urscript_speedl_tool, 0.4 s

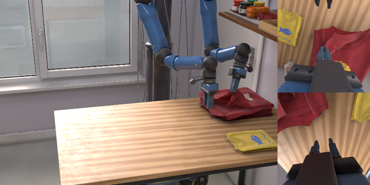R 370 834 1814, 2 100 -6, 28 -7 -96, 34. L 520 790 1910, -22 93 -30, -34 22 92, 4. Base. Camera 944, 0 39 92, 100 -1 0

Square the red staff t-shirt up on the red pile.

speedl(in_tool([0.072, -0.012, 0.017, -0.02, -0.01, 0.00]), a=5) # right
rq_move(162) # right
speedl(in_tool([-0.028, 0.017, -0.033, 0.10, 0.13, -0.04]), a=5) # left
rq_move(255) # left
set_base([0.000, 0.000, 0.000])
